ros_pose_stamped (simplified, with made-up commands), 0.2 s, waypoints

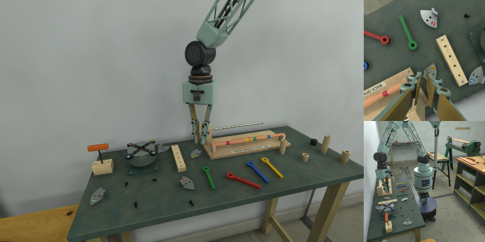R 498 -541 955, 1 1 -100, 82 -57 0, 15. Base. Camera 699 93 1325, -17 -90 -40, -98 21 -4
pose: {position: {x: 0.4982, y: -0.5409, z: 0.9546}, orientation: {x: -0.887, y: -0.461, z: -0.005, w: 0.003}}
gripper: {position: 0.0153}
base: {forward: 0.0000, left: 0.0000, turn_left: 0.000}

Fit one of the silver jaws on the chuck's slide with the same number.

pose: {position: {x: 0.4983, y: -0.5408, z: 0.9265}, orientation: {x: -0.886, y: -0.463, z: 0.000, w: 0.000}}
base: {forward: -0.0001, left: -0.0001, turn_left: 0.000}
